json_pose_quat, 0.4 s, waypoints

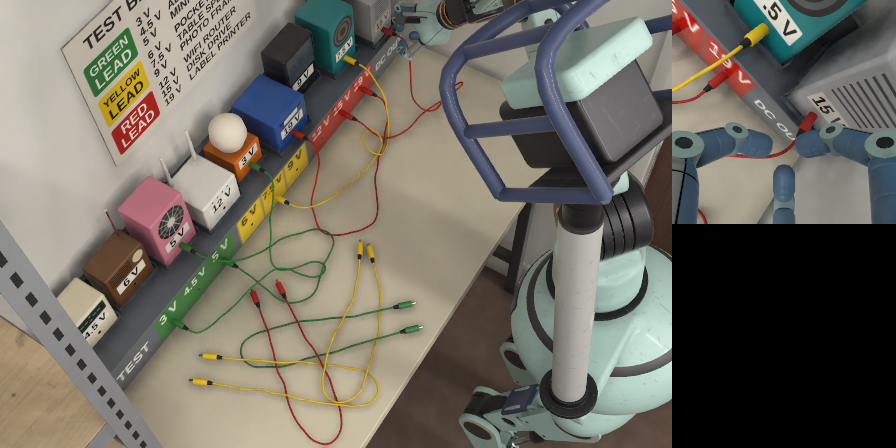R 541 -333 141, 68 1 -74, 25 -94 22, 22, tips 0 -19 133, 16 9 133, -17 10 132. Base. Camera -163 806 1541, 34 -41 -84, -83 -55 -7
{"arm": {"position": [0.541, -0.333, 0.141], "rotation": [0.058, 0.918, 0.157, 0.358], "gripper": 0.022, "thumb": [0.000, -0.019, 0.133], "index": [0.016, 0.009, 0.133], "middle": [-0.017, 0.010, 0.132]}, "base": [0.000, 0.000, 0.000]}

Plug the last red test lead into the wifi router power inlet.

{"arm": {"position": [0.490, -0.179, 0.152], "rotation": [0.084, 0.930, 0.111, 0.340]}}
